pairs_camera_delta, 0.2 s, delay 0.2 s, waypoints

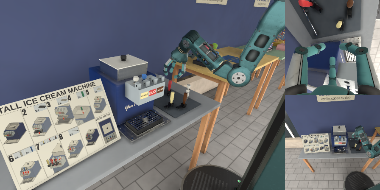R 165 -124 997, -29 75 60, -14 58 -80, 46, tips 0 -32 152, 27 15 152, -27 15 152. Base. Camera 1312, 5 -88 -47

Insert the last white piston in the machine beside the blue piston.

position x=+67 y=+14 z=+75 rotation rx=+0.9 ry=+13.3 rz=+7.8 grip=+1 thumb thumb_x=+0 thumb_y=-1 thumb_z=+0 index index_x=+1 index_y=+1 index_z=+0 middle middle_x=-1 middle_y=+1 middle_z=+0 | base forward=+0 left=+0 turn_left=+0.0
